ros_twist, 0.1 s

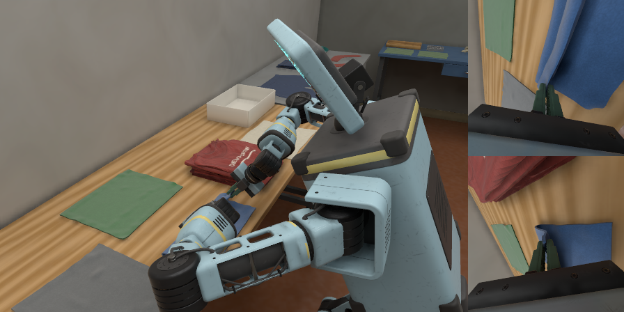R 500 -105 60, 64 1 -77, -77 -1 -64, 6. L 494 208 59, 64 1 -77, -77 -1 -64, 4. Base. Camera -25 881 813, 41 -78 -47, -89 -47 0

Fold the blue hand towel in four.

right_twist: {linear: {x: -0.074, y: -0.003, z: -0.057}, angular: {x: -0.05, y: -0.36, z: -0.02}}
right_gripper: {position: 0.006}
left_twist: {linear: {x: -0.073, y: -0.006, z: -0.061}, angular: {x: 0.01, y: -0.36, z: 0.01}}
left_gripper: {position: 0.002}
cmd_vel: {linear: {x: 0.000, y: 0.000}, angular: {z: 0.00}}
